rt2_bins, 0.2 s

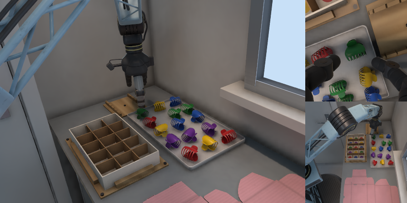R 802 102 88, -3 -2 -100, 81 59 -3, 53, tips 0 -39 176, 30 124 157, 0 37 178, -30 122 159. Base. Camera 47 -392 527, 77 45 -46, 47 -88 -8

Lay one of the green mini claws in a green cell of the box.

0 128 129 125 128 128 186 164 128 128 128 128 128 128 128 128 128 128 128 128 128 128 128
